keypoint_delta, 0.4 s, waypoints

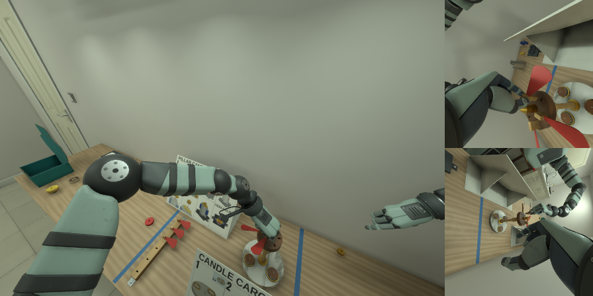R 464 426 261, -8 93 36, -98 -1 -20, 33, tips 13 7 104, 13 71 105, 5 36 62, -9 34 55. L 145 488 266, 25 95 19, -69 4 72, 0, tips 13 -31 104, 14 -47 105, 6 -38 53, -8 -36 47. Base. Camera 747, 0 51 86, 100 0 0

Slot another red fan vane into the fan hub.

R500500500503500501495500499t500499500i500501500m500500500r501500499 L498500500500500501501499501t501490497i502510496m500500500r500501501 B500500500
